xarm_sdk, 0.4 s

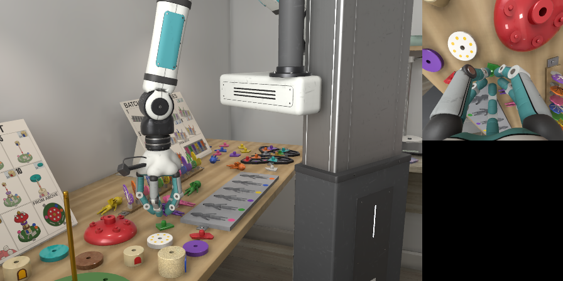R 150 405 53, 0 0 -100, 72 -69 0, 21, tips 0 -19 147, 18 -6 147, 11 15 146, -11 15 146, -18 -6 146. Base. Camera -652 801 407, 81 -55 -21, -57 -82 -2
arm.set_servo_cartesian([149.8, 404.5, 52.6, -179.9, 0.1, 46.3])
arm.set_gripper_position(114)
arm.move_thumb(0.0, -19.0, 147.0)
arm.move_index(17.7, -5.8, 146.8)
arm.move_middle(10.9, 14.7, 146.4)
arm.move_ring(-11.0, 14.9, 146.5)
arm.move_little(-17.9, -5.8, 146.3)
base.move(0.0, 0.0, 0.0)

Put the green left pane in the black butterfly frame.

arm.set_servo_cartesian([149.9, 400.7, 32.6, -179.9, 0.1, 46.3])
arm.move_thumb(0.0, -17.4, 147.0)
arm.move_index(16.6, -5.3, 146.8)
arm.move_middle(11.0, 15.0, 146.6)
arm.move_ring(-11.2, 14.5, 146.9)
arm.move_little(-17.5, -6.0, 146.3)
